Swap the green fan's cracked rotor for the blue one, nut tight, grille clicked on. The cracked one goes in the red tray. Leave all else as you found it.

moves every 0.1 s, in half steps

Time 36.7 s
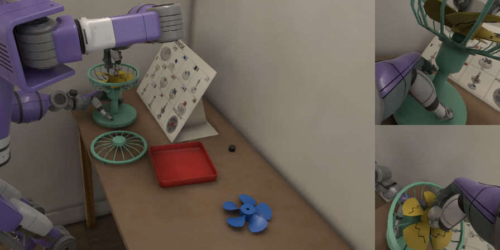C532 R444654584501600500431501572024t516526624i524564626m507566626r490543556e492581504 L445694583586549490478519404096t518507623i521394624m504394625r487393621e341662520

R502500502500422500500t499514496i499494498m500494497e489600513
R502500500500410500500t499511497i499496498m500495498 Lr498503501
R502502500500398500500t499509498i499497499m500496499
R500502502500392500500t499510498i499495499m500494498
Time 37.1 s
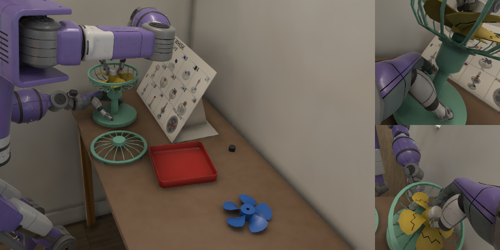C532 R444654584500600500401500512025t515526624i524566625m507567626r490543556e487597512 L445694583586549490478519404096t518507623i521394624m504394625r487393622e341662520

R500500502500390500500t500516496i499492498m499491497r500500501e426500589
R500500502500390498500t501521494i498490497m499489496
R500500502500390498500
R500500500500390498500t500518495i498492498m500491497r500500499e402484574
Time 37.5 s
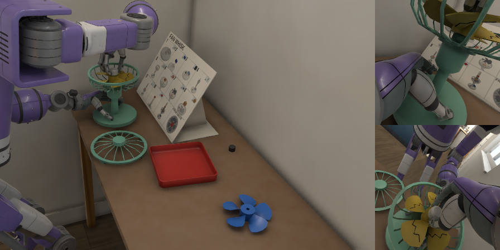C532 R444654584499600500423499436024t516526624i524565625m506565625r490543557e470597529 L445694583586549490478519404096t518507623i521394624m504394625r487393622e341662520

R500500500499390496500t500517495i499492498m500492497
R500500502501392496500i499493498
R500500502501392496500t499516496m500493497
R500500502499420496500t499515496e471484515
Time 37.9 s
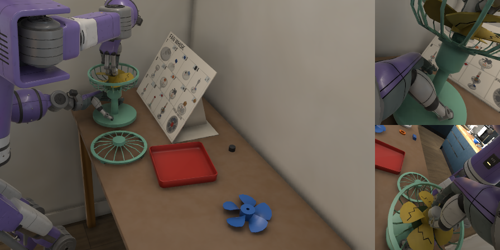C532 R444653584499600500489500401024t516526624i524565625m506565625r490543556e454594539 L445694583586549490478519404096t518507623i521394624m504394625r487393622e341661520

R500500502499466496500
Ri499494498m500494498
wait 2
Rt499517495i499493498m500493497
Ri499492498m500492497
Rt499518495
Rt499519495i498491498m500491497
hold
Rt499518495i498492498m500492497
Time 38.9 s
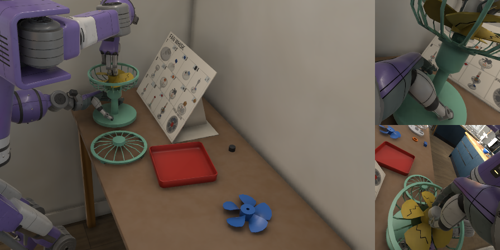C532 R444653584500600500496500400024t516526624i524565626m506566625r490543556e453593540 L445694583586549490478519404096t518507623i521394624m504394625r487393622e341662520

Rt498517495
Rt498515496i499493498m500493498 Lt491500500
Rt498513497i499494498m500494498
Rt499506499i500497499m500497499
Rt501500500i499500500m500500499
Rt500499500i500501500m500501500
R500502502500502498500t500499500i500502500m500502500
R502502500500510500500t499498500i500502500m500502500
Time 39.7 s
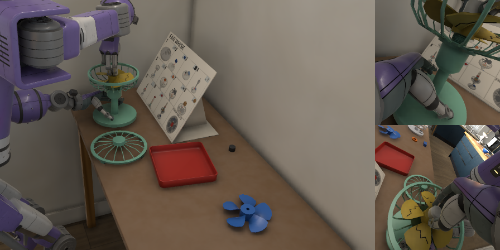C532 R444654584500600500495500400028t516524625i524567626m506568626r490543556e453593540 L445694583586549490478518404096t518507624i521394624m504394625r487393622e341662520

R502500500500520500500t500497500i500503500m500503500
R502500502502550498500t499493500i500507500m500507500r500498504 Lt492500499
R500502502502586498500t499496500r500497506
R502502500500606500500r500497507e564512465
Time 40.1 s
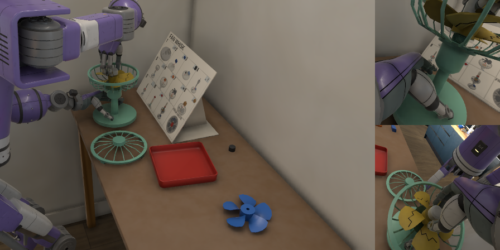C532 R444654584501600500451501413040t515519625i524574626m506574626r490540560e457595538 L445694583586549490478519404096t518507623i521394624m504394625r487393622e341662520

R502500500500614502500m500501500r500499506 Lt492500499
R502500500500616502500e599510430
R502500500500616502500r500501503 Lt493500499
R500500500500614502500e590506411
